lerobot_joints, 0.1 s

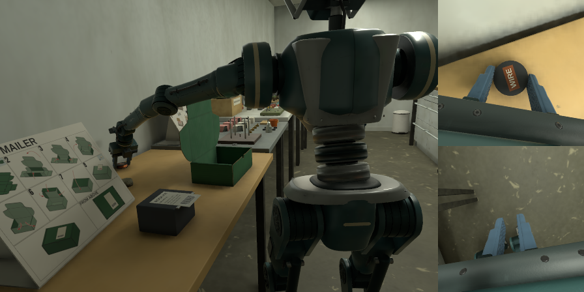R joints 111 55 -123 122 -100 68 -100, 421 -239 134, 20 -5 -98, -22 -98 0, 20. L joints 67 64 -110 23 131 -34 -11, 453 784 22, 41 34 -85, 64 -77 0, 51. Torso joints 402. Base. Camera -823 289 393, 97 4 -24, 3 -100 -6
{"right_j1.pos": 111.4, "right_j2.pos": 55.0, "right_j3.pos": -123.3, "right_j4.pos": 122.1, "right_j5.pos": -100.2, "right_j6.pos": 68.3, "right_j7.pos": -99.7, "right_grip.pos": 18, "left_j1.pos": 67.2, "left_j2.pos": 63.9, "left_j3.pos": -109.9, "left_j4.pos": 23.2, "left_j5.pos": 131.3, "left_j6.pos": -34.0, "left_j7.pos": -10.9, "left_grip.pos": 46, "t1.pos": 401.9, "forward.pos": 0.0, "left.pos": 0.0, "turn_left.pos": 0.0}

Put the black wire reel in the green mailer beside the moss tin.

{"right_j1.pos": 111.4, "right_j2.pos": 55.0, "right_j3.pos": -123.3, "right_j4.pos": 122.0, "right_j5.pos": -100.2, "right_j6.pos": 68.2, "right_j7.pos": -99.8, "right_grip.pos": 18, "left_j1.pos": 79.5, "left_j2.pos": 71.9, "left_j3.pos": -117.3, "left_j4.pos": 39.0, "left_j5.pos": 118.1, "left_j6.pos": -33.8, "left_j7.pos": 1.1, "left_grip.pos": 42, "t1.pos": 402.0, "forward.pos": 0.1, "left.pos": 0.0, "turn_left.pos": 0.0}
